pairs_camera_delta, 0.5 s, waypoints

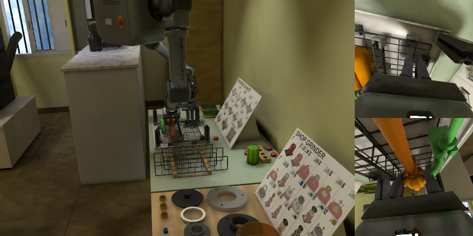R -35 20 1952, -3 49 87, -99 7 -8, 53. L 75 18 2024, 4 94 33, 99 -7 8, 12. Base. Camera 742, -4 -94 -34

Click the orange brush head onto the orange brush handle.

R: position x=+3 y=+15 z=-21 rotation rx=-1.8 ry=+0.2 rz=-0.1 grip=-10 | L: position x=-1 y=+13 z=+4 rotation rx=+0.4 ry=+0.0 rz=-0.2 | base forward=+0 left=+0 turn_left=+0.0
